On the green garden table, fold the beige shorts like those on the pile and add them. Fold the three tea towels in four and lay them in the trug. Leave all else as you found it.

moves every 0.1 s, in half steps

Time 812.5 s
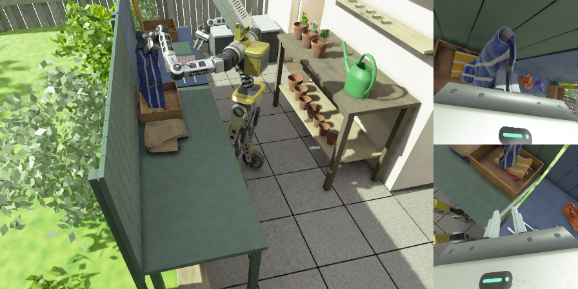C541 R456753807451570448416476548026e553715853 L377718727433570524483454587003e436717657

L509470464503498501500
L509472464
L509472464502500499500
L509472464502500499500
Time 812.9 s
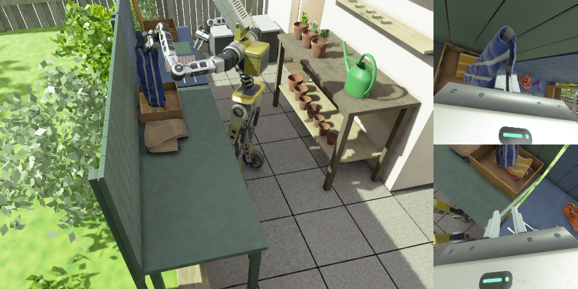C541 R456753807451570448416476548026e553715853 L379712719433570524483453587003e438715652

L508474462503500501500
L509474464
L508474462503500501500
L508476462
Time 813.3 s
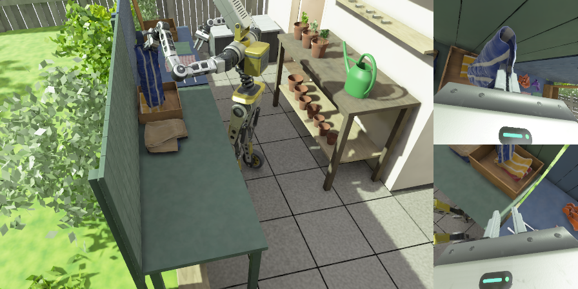C541 R456753807451570448416476548026e553715853 L381706711432569526483451586003e440714647

L507478461503500501500
L508482458
L508484458503500501500
L508488458504500500500
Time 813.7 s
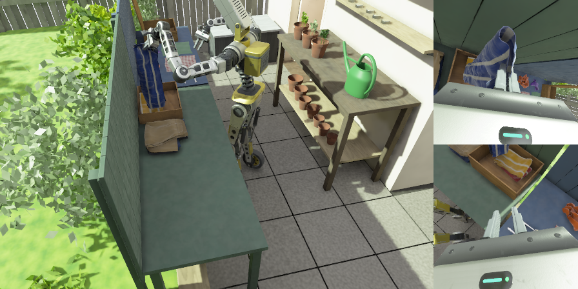C541 R456753807451570448416476548026e553715853 L382702702432568527484450585003e444714641

L508490455
L509492457503500501500
L507494465503500501500
L505496475
